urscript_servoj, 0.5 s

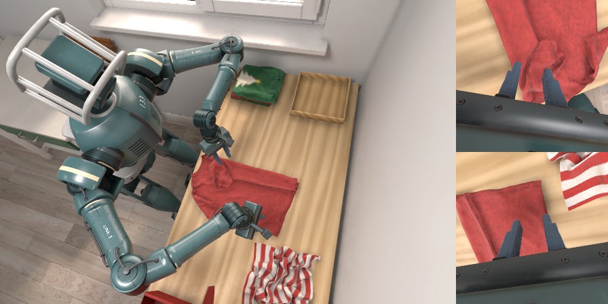R joints 94 39 -105 93 -97 60 62, 554 -158 98, 29 15 -95, -7 -98 -18, 33. L joints 86 34 -93 128 -110 78 64, 360 42 122, 23 -20 -95, -54 -84 4, 34. Torso joints 355. Base. Camera 627 -311 1045, -25 37 -89, 94 29 -14
servoj([1.6371, 0.6869, -1.8372, 1.6223, -1.6912, 1.0469, 1.0773]) # right
rq_move(179) # right
servoj([1.5092, 0.5856, -1.6212, 2.2414, -1.9189, 1.3583, 1.1216]) # left
rq_move(176) # left
set_torso([0.355])
set_base([0.000, 0.000, 0.0000])

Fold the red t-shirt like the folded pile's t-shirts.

servoj([1.6134, 0.5718, -1.8700, 1.4467, -1.7804, 1.0474, 1.0606]) # right
servoj([1.4644, 0.2241, -1.6659, 2.0442, -2.0306, 1.3966, 1.2940]) # left
set_torso([0.359])
set_base([0.000, 0.000, 0.0003])
